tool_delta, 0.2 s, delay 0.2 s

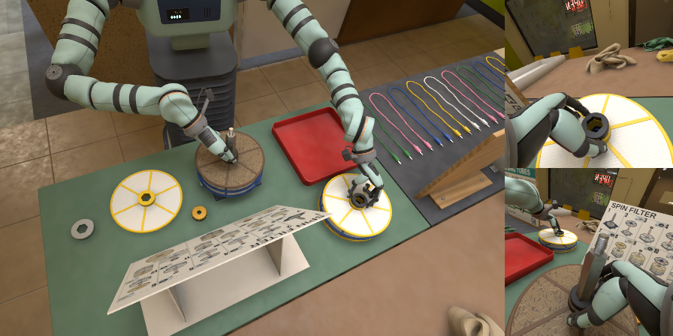R -9 660 466, 43 87 26, 51 0 -86, 38, tips 13 5 105, 13 74 106, 5 36 63. L 366 707 358, -24 87 -43, -87 0 49, 27, tips 12 -11 104, 14 -64 106, 5 -38 53. Base. Camera 772, 7 84 53, 100 -9 0

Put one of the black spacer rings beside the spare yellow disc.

R499501500500500500492t500508500i500492500m500501499 L500500500500500500485t501495499i500505499m500500500 B500500500
